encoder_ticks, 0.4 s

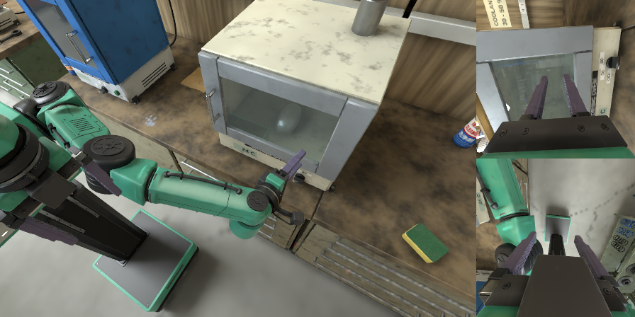R joints 141 4 -96 76 140 -100 74, 387 57 1277, 0 0 -100, 0 -100 0, 80. L joints 94 -19 116 44 -15 59 10, 611 428 1092, 14 97 -20, 0 -20 -98, 33. Torso joints 822. Camera 668 69 1619, -32 45 -83, 86 51 -5
3647,2095,954,2914,3636,912,2886,80,3123,1830,3364,2544,1875,2719,2163,33,822

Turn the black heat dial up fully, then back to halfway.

3647,2094,955,2911,3635,911,2885,80,3127,1834,3372,2541,1866,2721,2165,33,781
